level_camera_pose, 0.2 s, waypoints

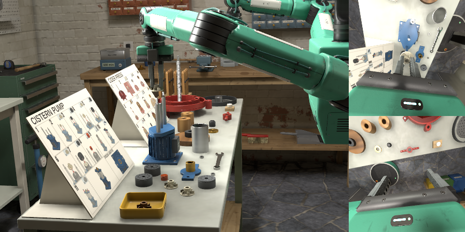R 250 200 2112, 0 100 0, 18 0 98, 110. L -67 247 1550, 0 100 -1, 98 0 -18, 17. Base. Camera 521, -1 23 97, 100 4 0
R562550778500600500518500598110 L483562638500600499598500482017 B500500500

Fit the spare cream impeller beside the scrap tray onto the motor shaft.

L485565647500600500598500482000
